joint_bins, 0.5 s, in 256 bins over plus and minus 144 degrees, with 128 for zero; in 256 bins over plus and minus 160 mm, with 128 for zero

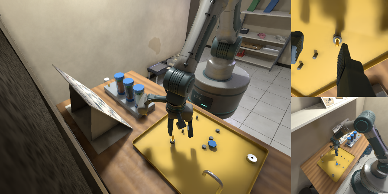R joints -11 34 106 -1 41 152, 555 104 76, 0 -1 -100, 64 -77 1, 63. Torso joints 142. Base. Camera 857 328 569, -47 -61 -64, -77 63 -4

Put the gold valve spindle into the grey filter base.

128 130 128 128 126 128 65 128 128 128 128
